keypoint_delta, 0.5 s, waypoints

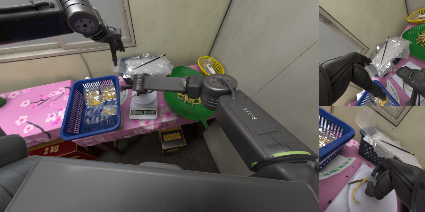R -125 517 429, -17 99 -1, -5 0 100, 8, tips 14 25 90, 15 54 92, 5 37 62, -8 34 55, -18 33 50. L -167 276 422, 0 100 0, -9 0 -100, 81, tips 13 10 103, 18 -89 104, 3 -90 105, -11 -90 102, -24 -88 86. Camera 572, 0 84 54, 100 0 0

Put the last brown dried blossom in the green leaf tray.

R501518502500501495499501504t500499500i499500500m500500499r500500500l500500499 L500500500499500500500500500
